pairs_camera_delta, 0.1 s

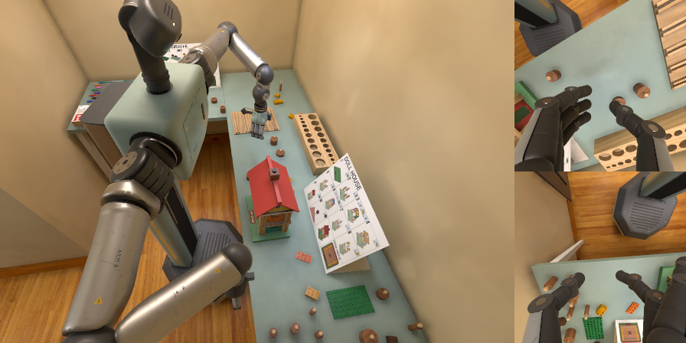R -69 377 780, -3 62 78, -16 -77 61, 46, tips 0 -33 145, 23 103 129, 0 31 146, -23 102 129. L 14 -196 1243, -1 63 78, 37 -72 59, 26, tips 0 23 145, 23 -21 146, 0 -21 147, -23 -21 146. Base. Camera 1035, 2 -63 -78

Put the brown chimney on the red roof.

R: position x=+0 y=+2 z=+2 rotation rx=+0.1 ry=+0.2 rz=-0.1 grip=+1 thumb thumb_x=+0 thumb_y=+0 thumb_z=+0 index index_x=+0 index_y=+0 index_z=+0 middle middle_x=+0 middle_y=+1 middle_z=+0 ring ring_x=+0 ring_y=-1 ring_z=+1 | L: position x=+0 y=+0 z=+0 grip=-1 thumb thumb_x=+0 thumb_y=+0 thumb_z=+0 index index_x=+0 index_y=+0 index_z=+0 middle middle_x=+0 middle_y=-1 middle_z=-1 ring ring_x=+0 ring_y=+0 ring_z=+0 | base forward=+0 left=+0 turn_left=+0.0
